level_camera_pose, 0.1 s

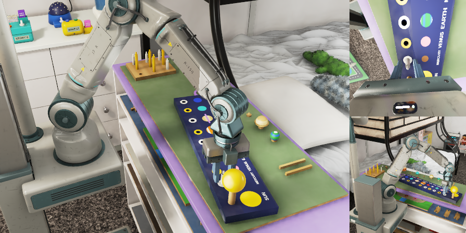R 124 691 746, 0 100 0, 97 0 23, 29. Base. Camera 754, -1 56 83, 100 1 0
R531673436500600500597500523029 B500500500

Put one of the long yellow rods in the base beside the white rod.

R531670437500600500597500522029
